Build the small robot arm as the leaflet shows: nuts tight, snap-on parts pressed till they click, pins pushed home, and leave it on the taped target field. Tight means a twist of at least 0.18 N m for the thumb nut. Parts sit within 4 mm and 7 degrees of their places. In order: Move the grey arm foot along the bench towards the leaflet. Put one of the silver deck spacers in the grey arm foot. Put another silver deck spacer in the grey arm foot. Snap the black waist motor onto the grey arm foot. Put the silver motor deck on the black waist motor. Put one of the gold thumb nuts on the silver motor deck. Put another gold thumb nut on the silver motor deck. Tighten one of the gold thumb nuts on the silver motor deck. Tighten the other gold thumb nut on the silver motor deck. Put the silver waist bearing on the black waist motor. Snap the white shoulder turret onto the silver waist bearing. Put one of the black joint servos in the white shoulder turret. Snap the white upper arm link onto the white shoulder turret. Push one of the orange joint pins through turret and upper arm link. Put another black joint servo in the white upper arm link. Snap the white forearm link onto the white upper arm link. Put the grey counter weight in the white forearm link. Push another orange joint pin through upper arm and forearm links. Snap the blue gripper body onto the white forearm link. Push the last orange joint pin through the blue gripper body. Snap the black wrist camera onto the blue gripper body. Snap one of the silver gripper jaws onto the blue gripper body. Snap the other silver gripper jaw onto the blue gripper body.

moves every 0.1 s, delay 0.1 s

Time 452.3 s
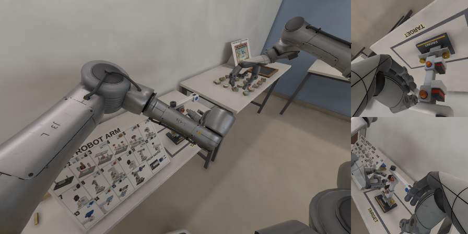C541 R575571390477596485407482531038t514523634i525578635m507577636r489543572e629537308 L517597371443512581446420474015t516465634i526434635m507433635r489456571e453536321

L472444492493506490500t498511500i500489500m500489500e446465494
L467448494492507490500t498511500i500489500m500489500e441471491
L459454496492507491500t498511500i500489500m500489500
L451463496491507491500t498511499i500489500m500490500
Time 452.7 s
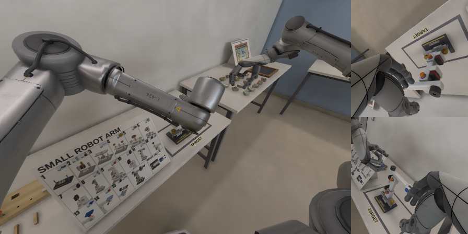C541 R575570391477596485407482531038t514523634i525578635m507577636r489543572e629537309 L508576367454527585433427488043t514478634i526420635m507419635r489456571e432522319

L444474496490508491500m500493500
L440482497490508492500
L438489497489508492500t500502500
L437494497488508492500
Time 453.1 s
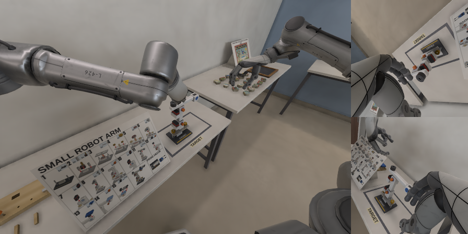C541 R576571391477596485407482531038t514523634i525578635m507577636r489543572e630537309 L488565366469543585424435505063t512489633i526409635m507409635r489456571e401519310

L437499498487508493500
L438502498487508494500
L438504498487508494500e458503460
L437505497487508495500e465504463
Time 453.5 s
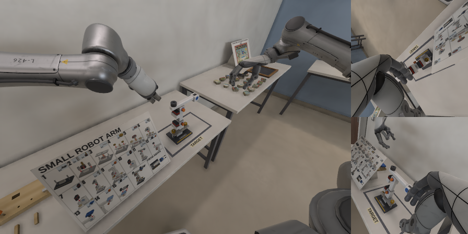C541 R576571391477596486407482531038t514523634i525578635m507577636r489543572e630537309 L464565365484559579420445525065t512490634i526409635m507409635r489456571e377521294

L437505496486508495500e472506468
L438505494485509496500e478508474
L440504491485509497500e483508479
L441503487485508498500e487507483
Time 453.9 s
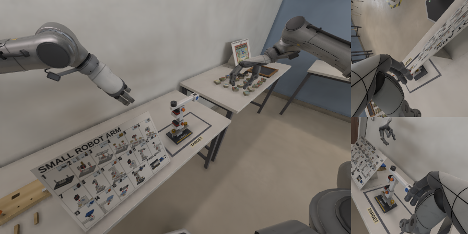C541 R576570391477596486407482531038t514523634i525578635m507577636r489543572e630537309 L440568363497574567421457544065t512490634i526409635m507409635r489456571e364522279

L444502480485508499500e489505484
L447501474485509499500e490503484
L451508470485509500500
L455517469485508501500
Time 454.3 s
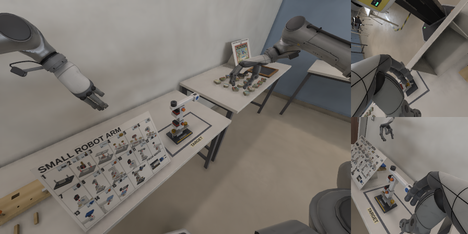C541 R576570391477596485407482531038t514523634i525578635m507577636r489543572e630537309 L418570355507586551427470561065t512490634i526409635m507409635r489456571e358524271

L460530472486508502500
L463538477486508503500
L466544481486508504500e500515508
L468546484486508504500
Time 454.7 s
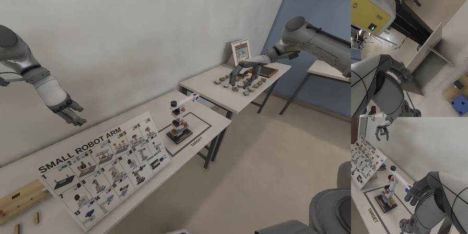C541 R576570391477596486407482531038t514523634i525578635m507577636r489543572e630537309 L402581343511594533436481574065t512490634i526409635m507409635r489456571e355529267

L469547485487508505500
L470548486488508505500
L471548487489507505500
L473546488490506505500e505520514
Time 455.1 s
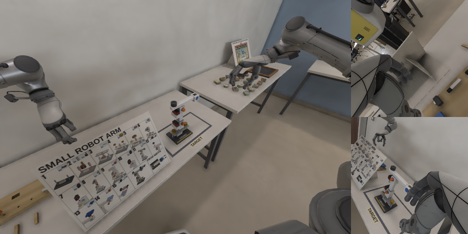C541 R576570391477596485407482531038t514523634i525578635m507577636r489543572e630537309 L389600337508599514446492584065t512490634i526409635m507409635r489456571e355537270

L477541490492506505500
L481534491493505505500
L486526493495504504500
L489519495497502503500
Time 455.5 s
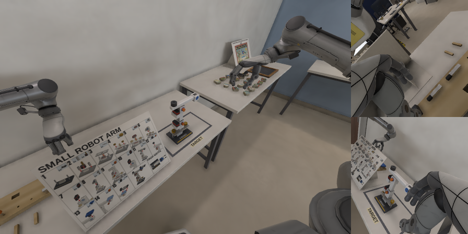C541 R576570391477596486407482531038t514523634i525578635m507577636r489543572e630537309 L380617332503600502453500588065t512490634i526409635m507409635r489456571e356544274

L494511497498501502500
hold
hold
hold
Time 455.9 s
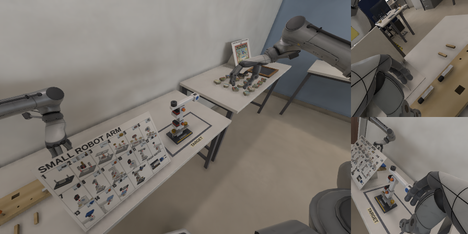C541 R576570391477596486407482531038t514523634i525578635m507577636r489543572e630537309 L377622331501600498455502589065t512490634i526409635m507409635r489456571e357547276

hold
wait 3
B501498501
B506492505
B513483511
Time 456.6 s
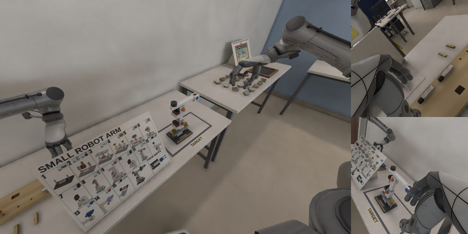C541 R576570391477596486407482531038t514523634i525578635m507577636r489543572e630537309 L377622331501600498455502589065t512490634i526409635m507409635r489456571e357547276

L502500501 B520473518
B527464524
B533456529
B538451533
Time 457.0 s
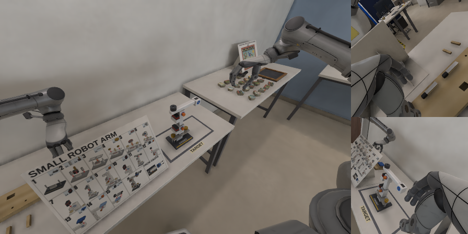C541 R576570391477596486407482531038t514523634i525578635m507577636r489543572e629537306 L377622332501600498455502589065t512490634i526409635m507409635r489456571e356547276

B541447535
B542445537
B542445537
B541447535
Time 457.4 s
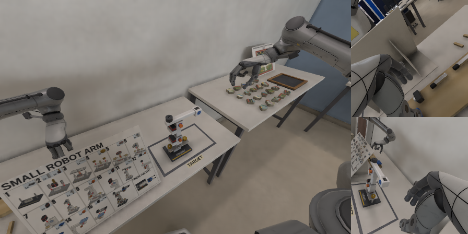C541 R576570391477596485407482531038t514523634i525578635m507577636r489543572e629537304 L377622331500600498455502589065t512490634i526409635m507409635r489456571e355547275

B538451532
B533457529
B527464524
B520473518
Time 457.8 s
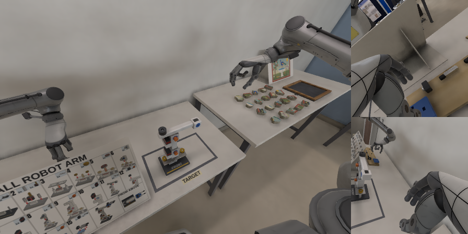C541 R576571390477596485407482531038t514523634i525578635m507577636r489543572e629537305 L377622331500600498455502589065t512490634i526409635m507409635r489456571e355547274

B513482512
hold
hold
hold
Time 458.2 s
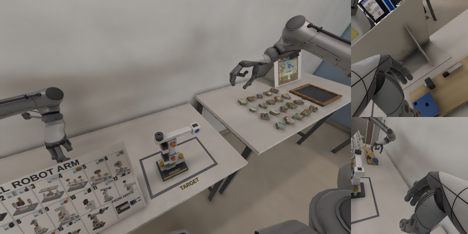C541 R576570390477596485407482531038t514523634i525578635m507577636r489543572e630537308 L377622331500600498455502589065t512490634i526409635m507409635r489456571e356547274

hold
hold
hold
hold
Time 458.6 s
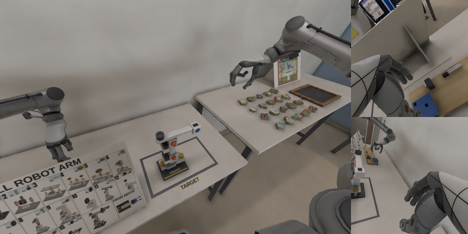C541 R576570391477596485407482531038t514523634i525578635m507577636r489543572e630537309 L377622331501600498455502589065t512490634i526409635m507409635r489456571e357547276

hold
hold
hold
hold
L503510501500501500500
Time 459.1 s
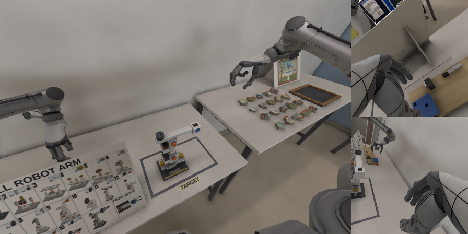C541 R576570391477596486407482531038t514523634i525578635m507577636r489543572e630537309 L377622331500600498455502589065t512490634i526409635m507409635r489456571e357547276

L505519503
L504522503501501500500
L501518501
L500509499
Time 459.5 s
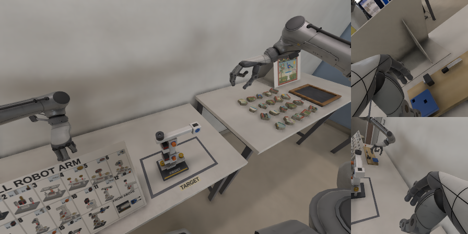C541 R576570391477596485407482531038t514523634i525578635m507577636r489543572e630537309 L378628333501600498456502590065t512490634i526409635m507409635r489456571e358551278

L500503498
hold
hold
L499510499
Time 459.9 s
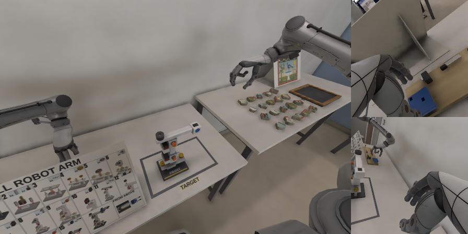C541 R576570391477596486407482531038t514523634i525578635m507577636r489543572e630537309 L379631333500600499456501590065t512490634i526409635m507409635r489456571e358552278

L499521499500499499500
L500528499
L499527499e506513508
L499523499e506512508
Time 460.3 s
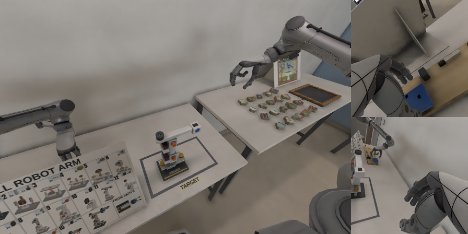C541 R576570391477596485407482531038t514523634i525578635m507577636r489543572e630537309 L378638333501600498455502589065t512490634i526409635m507409635r489456571e359557279

L499516498t500497500i500502500m500502500
L500508498t501494500i500505500m500505500
Li500505500
L500500499t501495500i500505500m500505500
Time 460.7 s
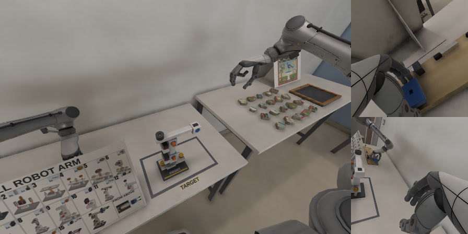C541 R576570391477596485407482531038t514523634i525578635m507577636r489543572e630537309 L378645332501600498455502589060t512487634i526411635m507411635r489456571e360560280

Lt501496500i500505500m500505500
Lt500501500i500505500m500505500
Lt500494500i499502500m500502500
Lt501482498i499506500m500506499r500500497
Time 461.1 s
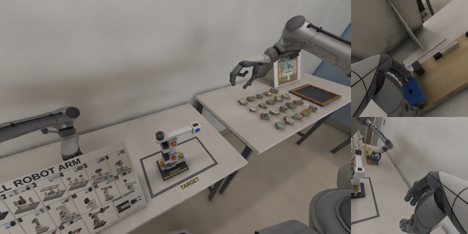C541 R576570391477596485407482531038t514523634i525578635m507577636r489543572e630537309 L378646332501600499455502589053t513485634i526416635m507416635r489456571e360560280

L500498500t502471494i499511498m499510497
L500494499t502471494i499513498m499512497r500500497
L500489499t502470493i498516497m499515496r500500497
L500483499t502471494m500516496r500500497
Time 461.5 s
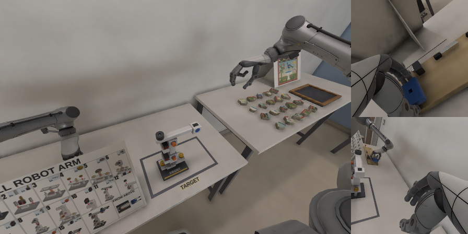C541 R576570391477596485407482531038t514523634i525578635m507577636r489543572e630537309 L378645333501600499455502589050t513482634i526416635m507415635r489456568e360559280

L500479499t502471493r500500497
L500479499t502471493m500515496r500499497
L500482499t502470493r500499497
L500489499t502470493r500499497
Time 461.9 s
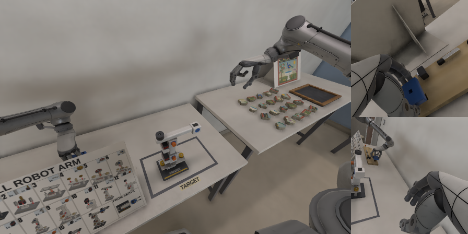C541 R576570391477596485407482531038t514523634i525578635m507577636r489543572e630537309 L378637333501600499455502589050t513482634i525416635m507416635r489456565e359556279

L499495499t502470493r500499497
Lt502470493
Lt502470493r500499499
L501497499t502470493r500499499
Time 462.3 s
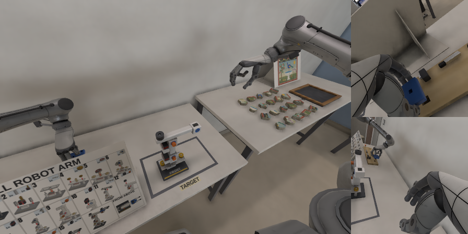C541 R576570391477596485407482531038t514523634i525578635m507577636r489543572e630537309 L378635333501600499455502589050t513482634i525416635m507416635r489454561e359554278

L502487499t502470493
Re498502503 L506475500t502470493e501487503
L516466503t501470493e503482507
L528462506t501470493
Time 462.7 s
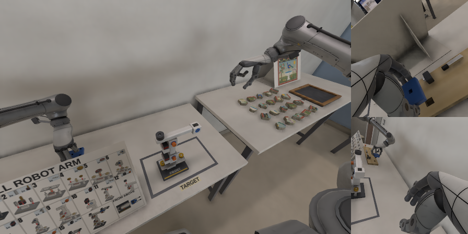C541 R576570391477596485407482531038t514523634i525578635m507577636r489543572e630537309 L380628333501600499455502589050t513482634i525416635m507416635r489454560e358552278

L537462508t501470493
L542463509t501470493i499515498
L545466510t501470493
L547467511t501470493e518487523
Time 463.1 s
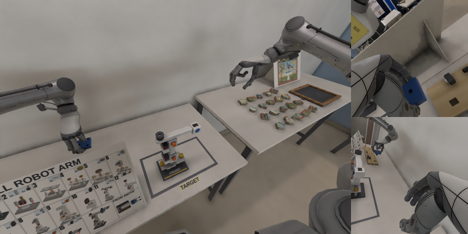C541 R576570391477596485407482531038t514523634i525578635m507577636r489543572e630537309 L395613337501600499455501589050t513482634i526416635m507416635r489454560e361545281

L548469511499500499500t501470493e521487525
L549470511t501470493e522488524
L549472510t501470493e523490524
L549472509t501470493e525488524
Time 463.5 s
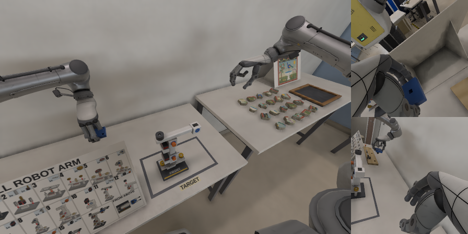C541 R576570391477596485407482531038t514523634i525578635m507577636r489543572e630537309 L415601342501600498455502589050t513482634i526416636m507416635r489454560e368539290

L550473508t501470493
L551474507t501470493
L552476506t501470493
L553477505t501470493e533491524
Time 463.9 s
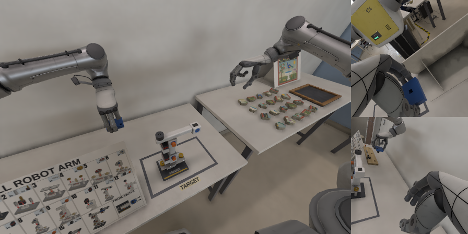C541 R576570391477596485407482531038t514523634i525578635m507577636r489543572e630537309 L436590345501600498455502589050t513482634i526416636m507416635r489454560e378534299

L553479504t501470493e534490522
L553480503t501470493e536490521
L554482502t501470493e538491520
L555483501t501470493e539491518
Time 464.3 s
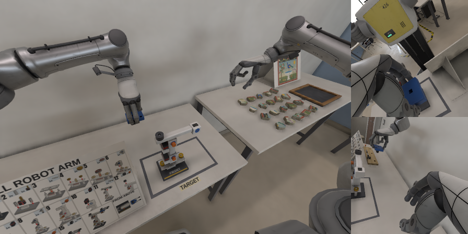C541 R576570391477596485407482531038t514523634i525578635m507577636r489543572e630537308 L459582347501600498455503589050t513482634i526416636m507416635r489454560e391530308

L555485499t501470493e540494517
L555486498500501498500t501470493e541495515
L555487497t501470493e543495514
L555488497501500499500t501470493e545496513
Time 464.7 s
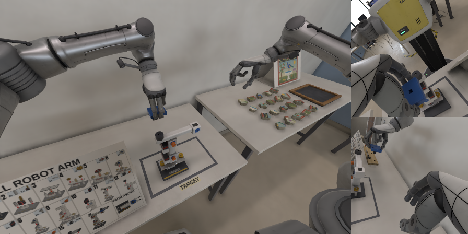C541 R576570390477596485407482531038t514523634i525578635m507577636r489543572e630537308 L482576348502600497456503590050t513482634i526416636m507416635r489454560e408526315

L555489496t501470493e547497511
L556490496t501470493e550497509
L555492497t501470493e551498506
L550495497t501470493e549499504
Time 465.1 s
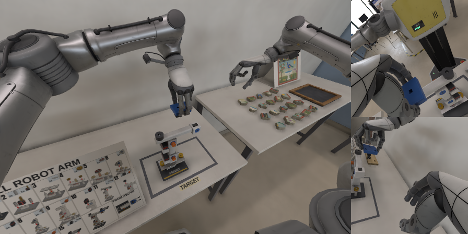C541 R576570390477596485407482531038t514523634i525578635m507577636r489543572e630537308 L505572347502600497456503590050t513482634i526416636m507416635r489454560e426523319

L539503497t500470493
L526512497t500470493
L512517498t500470493
L503517499t500470493
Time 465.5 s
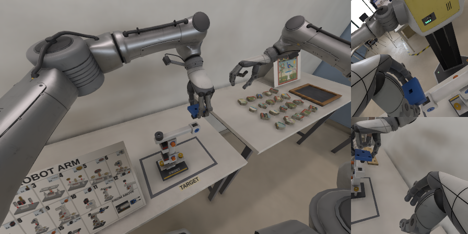C541 R575570390477596485407482531038t514523634i525578635m507577636r489543572e629537309 L520574346502600498456503590050t513482634i526416636m507416635r489454560e441524320

L499510499t500470493i499515497
Lt500470493
L499499498t500470493
Lt500470493
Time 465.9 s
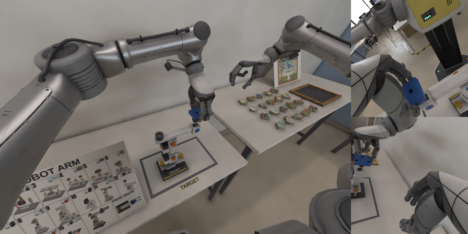C541 R575570390477596485407482531038t514523634i525578635m507577636r489543572e629537308 L520578346502600498456503590050t513483634i526417635m507416635r489454560e442527321

L499500498500500499500t500470493
L498502497500500498500t500470493
L497505496500500497500t500470493
L497506496t500470493
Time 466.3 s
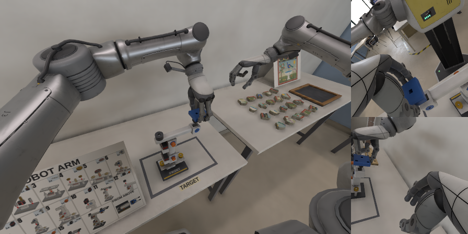C541 R575570390477596485407482531038t514523634i525578635m507577636r489543572e629537308 L520579346504600498456503590050t513483634i526417635m507416635r489454560e441528321

L498507497t500470493
L500507498t500470493e504502500
L500506498t500470493e505503501
L499505499t500470493e504504501
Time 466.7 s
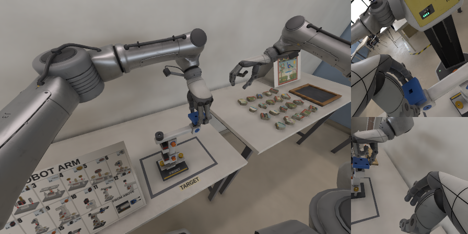C541 R576570390477596485407482531038t514523634i525578635m507577636r489543572e629537308 L520582345505600498456504590050t513483634i526417635m507416635r489454560e439530321

L499505498t500470493
Lt500470493
L499500498t500470493
Lt500470493
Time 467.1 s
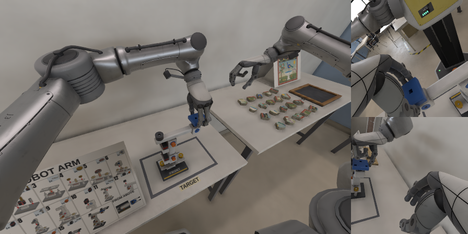C541 R575570390477596485407482531038t514523634i525578635m507577636r489543572e629537308 L520584345505600498456504590050t513483634i526417635m507416635r489454560e439530321

Lt500470493
L499500499t500470493
L499505499t500470493
L499511499t500470493
L499512498t500470493
L499510498t501470493
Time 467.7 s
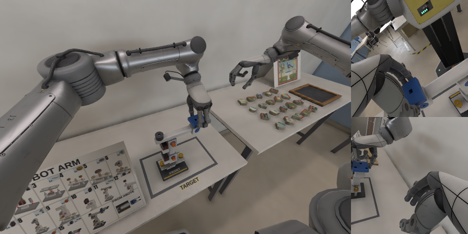C541 R576570390477596485407482531038t514523634i525578635m507577636r489543572e629537308 L520588346505600498456504590050t513483634i526417635m507416635r489454560e439532322

L499506498t501470493
L499504498t501470493
L499504498t501470493
L499504499t501470493
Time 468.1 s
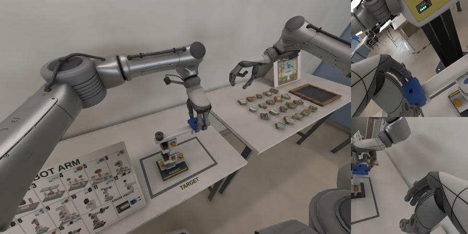C541 R575570390477596485407482531038t514523634i525578635m507577636r489543572e629537308 L520590345505600498456504590050t513483634i526417635m507416635r489454560e439534322

Lt501470493
L498503498t501470493
Lt501470493
Lt501470493
Lt501470493
L498501499t501470493
L498499499t501470493
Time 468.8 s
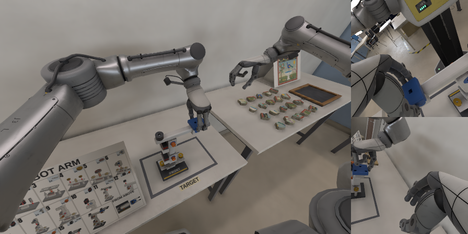C541 R575570391477596485407482531038t514523634i525578635m507577636r489543572e629537309 L520591346505600498456504590050t513483634i526417635m507416635r489454560e439535322

L498497498t501470493
L499496498t501470493
Lt501470493
Lt501470493
Lt501470493
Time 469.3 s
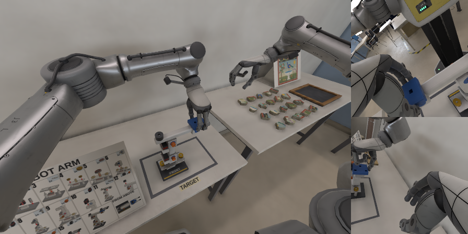C541 R576570390477596485407482531038t514523634i525578635m507577636r489543572e629537308 L520590345505600498456504590050t513483634i526417635m507416635r489454560e439534322

Lt501470493
Lt500477496i499511499m499511498
Lt500492499i500504499m500504499
Lt500501500i500500499m500500499
Li500499500m500499500
hold
Lt500500499i500499500m500499500
Lt500502500i500497500m500497500
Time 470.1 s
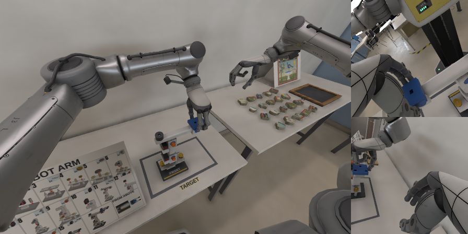C541 R576570390477596485407482531038t514523634i525578635m507577636r489543572e629537308 L520590345505600498456504590055t513485634i527414635m507414636r489454560e439534322

Lt499506500i499494500m500494500r500501503
Lr500501506
Lt500503500m499498500r500501507
L499497498r500501506
L499487498500499500500t500499500r500501505e503491498
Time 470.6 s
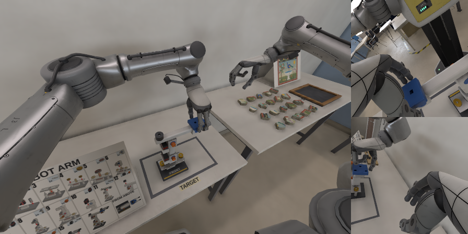C541 R576570390477596485407482531038t514523634i525578635m507577636r489543572e629537308 L520590345505600498456504590065t512490634i526409635m507409636r489455565e439534322

L496477499500497500500t500497500i500502500m500502500r500501504
L483474499500491500500t501494500i500505500m500505500r500501503
L468479499500486500500t501491500i500509500m500508500
L456488501500482500500t502490500i500510500m500510500e448489491
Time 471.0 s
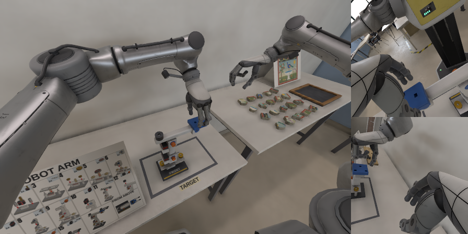C541 R575570390477596485407482531038t514523634i525578635m507577636r489543572e629537308 L518583345505600498451504587060t512488634i526411635m507411636r489456571e435529321

L452498502500480500500t502489500i500511500m500511500e446491488
L453505501499480500500t502490500i500511500m500511500e447497486
L455507500499481500500t501492500i500505500m500506500e449501484
L456508501499481500500t500498500i500504500m500504500e453500482
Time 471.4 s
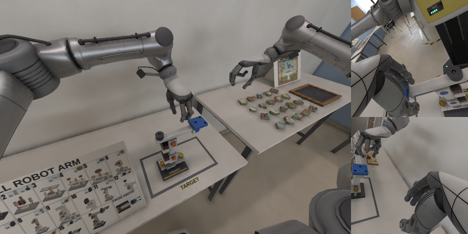C541 R576570390477596485407482531038t514523634i525578635m507577636r489543572e630537309 L500581347505600500429504571035t514475634i526424636m507424636r489457572e413525316

L456509501500480500500t500501500i500501500m500501500e456499480
L457509500500480500500t500495499i499505499m500505499r500500499e458499478
L458508500500481500500t500500501i500501500m500501500r500500499e462499477
L459508501500481500500t500498500i500502500m500501500e465498476
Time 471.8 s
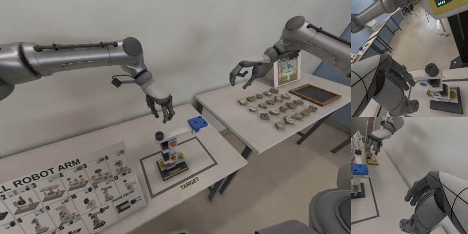C541 R576570391477596485407482531038t514523634i525578635m507577636r489543572e630537308 L482585347505600501413504548027t515472634i526428635m507428635r489457571e393524307

L460508501500481500500t500501500i500499500m500498500r500500501e468499476
L459508501499481500500i500499500r500500501e469498474
L459509500500481500500e472497474
L460509500500481500500e474497473
